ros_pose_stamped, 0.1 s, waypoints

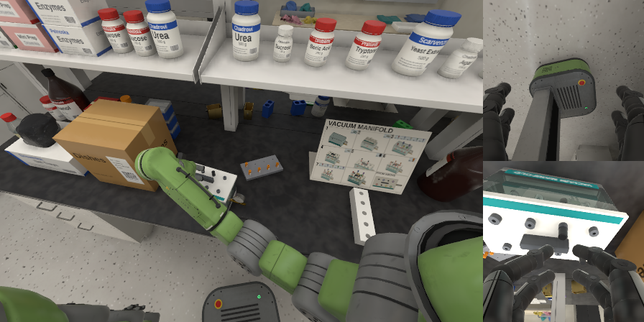R 530 117 1104, 47 -17 -86, 30 95 -3, 22, tips 19 -19 146, 18 19 147, -18 19 147, -18 -19 147. L 98 436 694, -7 -28 -96, 97 -26 0, 126, tips 18 74 147, 18 -74 147, -18 -74 147, -18 74 147. Base. Head -8 51. Camera 107 -8 1684, 62 -9 -78, -14 -99 0
right_pose: {position: {x: 0.5298, y: 0.1173, z: 1.1044}, orientation: {x: 0.142, y: 0.955, z: -0.052, w: 0.255}}
right_gripper: {position: 0.0222}
right_thumb: {thumb_x: 0.0188, thumb_y: -0.0190, thumb_z: 0.1464}
right_index: {index_x: 0.0184, index_y: 0.0192, index_z: 0.1466}
right_middle: {middle_x: -0.0184, middle_y: 0.0191, middle_z: 0.1466}
right_ring: {ring_x: -0.0184, ring_y: -0.0195, ring_z: 0.1466}
left_pose: {position: {x: 0.0977, y: 0.4363, z: 0.6938}, orientation: {x: 0.784, y: 0.602, z: -0.117, w: 0.091}}
left_gripper: {position: 0.1261}
left_thumb: {thumb_x: 0.0184, thumb_y: 0.0740, thumb_z: 0.1466}
left_index: {index_x: 0.0184, index_y: -0.0741, index_z: 0.1465}
left_middle: {middle_x: -0.0184, middle_y: -0.0741, middle_z: 0.1465}
left_ring: {ring_x: -0.0184, ring_y: 0.0740, ring_z: 0.1466}
base: {forward: 0.0000, left: 0.0000, turn_left: 0.000}
head: {pan: -0.141, tilt: 0.898}

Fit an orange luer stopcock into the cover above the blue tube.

right_pose: {position: {x: 0.5464, y: 0.0935, z: 1.1124}, orientation: {x: 0.144, y: 0.955, z: -0.051, w: 0.254}}
right_gripper: {position: 0.0242}
right_thumb: {thumb_x: 0.0188, thumb_y: -0.0201, thumb_z: 0.1464}
right_index: {index_x: 0.0184, index_y: 0.0200, index_z: 0.1458}
right_middle: {middle_x: -0.0184, middle_y: 0.0201, middle_z: 0.1466}
right_ring: {ring_x: -0.0184, ring_y: -0.0196, ring_z: 0.1466}
left_pose: {position: {x: 0.0981, y: 0.4365, z: 0.6936}, orientation: {x: 0.783, y: 0.603, z: -0.120, w: 0.091}}
left_ring: {ring_x: -0.0184, ring_y: 0.0741, ring_z: 0.1465}
base: {forward: -0.0005, left: -0.0003, turn_left: 0.000}
